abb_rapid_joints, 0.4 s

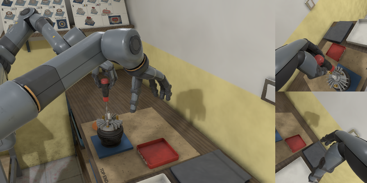R joints 69 111 -45 119 112 -65 13, 514 -334 419, 0 1 -100, 94 35 0, 96, tips 17 -13 122, 29 106 123, 6 107 125, -18 107 121. L joints 119 66 -94 130 85 -55 65, 488 -15 353, -1 0 -100, -86 50 1, 24, tips 16 -27 123, 26 -70 125, 6 -65 123, -13 -41 58. Torso joints 723. Base. Camera 223 -862 738, 40 81 -43, 89 -45 -2
T_ROB_R: MoveAbsJ [68.5,111.3,-44.6,119.1,111.6,-64.8,12.6], vmax, fine, tool0;
T_ROB_R: g_MoveTo 96.0;
T_ROB_R: Set_thumb [16.9,-12.8,121.9];
T_ROB_R: Set_index [29.1,106.0,123.5];
T_ROB_R: Set_middle [5.6,107.0,124.6];
T_ROB_R: Set_ring [-18.0,106.9,121.1];
T_ROB_L: MoveAbsJ [118.8,66.3,-93.8,130.1,84.6,-54.6,65.4], vmax, fine, tool0;
T_ROB_L: g_MoveTo 24.2;
T_ROB_L: Set_thumb [15.6,-26.7,123.3];
T_ROB_L: Set_index [25.6,-69.6,124.9];
T_ROB_L: Set_middle [5.6,-65.1,123.2];
T_ROB_L: Set_ring [-13.4,-40.9,57.9];
Set_torso [722.9];
Set_base [0.0,0.0,0.0];

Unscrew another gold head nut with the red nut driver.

T_ROB_R: MoveAbsJ [68.4,111.3,-44.6,119.2,111.4,-64.8,12.7], vmax, fine, tool0;
T_ROB_R: Set_thumb [16.8,-12.7,121.9];
T_ROB_R: Set_index [29.1,105.9,123.5];
T_ROB_R: Set_ring [-18.0,106.8,121.1];
T_ROB_L: MoveAbsJ [128.3,48.6,-96.8,122.0,91.8,-84.3,119.7], vmax, fine, tool0;
T_ROB_L: g_MoveTo 9.2;
T_ROB_L: Set_thumb [19.0,-41.4,119.7];
T_ROB_L: Set_index [24.7,-60.0,122.6];
T_ROB_L: Set_middle [5.6,-60.9,121.9];
T_ROB_L: Set_ring [-13.3,-41.5,57.4];
